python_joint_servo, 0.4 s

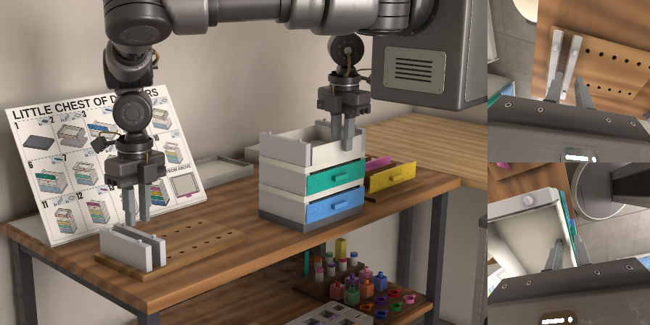R joints 99 -9 -110 125 -67 -4 136, 308 3 956, 0 0 -100, -100 7 0, 21. L joints 94 58 -124 100 -59 -3 -49, 458 454 875, 0 0 -100, 0 -100 0, 24. Torso joints 800. Camera -587 1286 1361, 65 -71 -28, -74 -68 0
right.servo_j([1.734, -0.165, -1.923, 2.174, -1.167, -0.078, 2.366])
right.gripper.move(0.021)
left.servo_j([1.633, 1.011, -2.167, 1.744, -1.030, -0.060, -0.864])
left.gripper.move(0.024)
torso.move(0.800)

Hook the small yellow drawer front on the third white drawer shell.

right.servo_j([1.836, -0.062, -1.841, 2.258, -1.182, 0.026, 2.361])
left.servo_j([1.633, 1.009, -2.167, 1.744, -1.031, -0.060, -0.861])
